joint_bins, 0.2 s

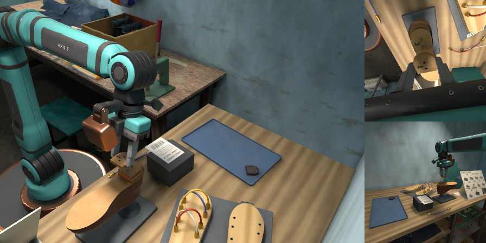R joints -19 -2 94 -15 88 92, 624 129 226, 8 -25 -97, 95 30 0, 43. Camera 1149 -91 743, -64 49 -59, 59 81 3

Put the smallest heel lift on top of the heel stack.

128 128 129 128 126 128 76
